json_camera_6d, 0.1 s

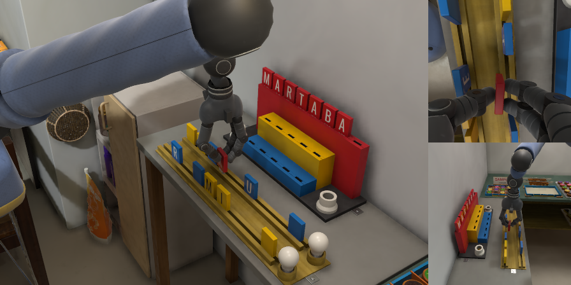R 22 30 1335, 4 83 56, 91 -25 31, 7, tips 0 -16 176, 15 14 178, -15 14 178. Camera 841, 0 -84 -54
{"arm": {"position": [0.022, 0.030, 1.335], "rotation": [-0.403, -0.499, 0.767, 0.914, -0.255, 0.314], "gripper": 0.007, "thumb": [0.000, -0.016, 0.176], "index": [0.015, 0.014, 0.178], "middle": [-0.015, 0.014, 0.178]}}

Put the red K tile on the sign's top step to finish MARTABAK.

{"arm": {"position": [0.052, 0.002, 1.308], "rotation": [-0.411, -0.494, 0.766, 0.911, -0.265, 0.317], "gripper": 0.000, "thumb": [0.000, -0.007, 0.173], "index": [0.015, 0.008, 0.175], "middle": [-0.015, 0.008, 0.175]}}
